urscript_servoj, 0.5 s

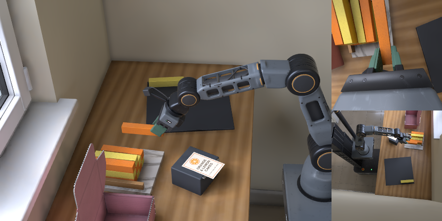R joints -2 14 93 -7 40 12, 607 2 137, 56 -6 -82, -11 -99 0, 23. Torso joints 333. Camera 388 1377 1292, 11 -78 -61, -99 -9 -6
servoj([-0.0319, 0.2363, 1.6210, -0.1285, 0.6919, 0.2145])
rq_move(191)
set_torso([0.333])

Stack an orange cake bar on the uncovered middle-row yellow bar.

servoj([-0.2045, 0.3017, 1.5287, -0.2926, 0.7467, 0.5004])
rq_move(194)
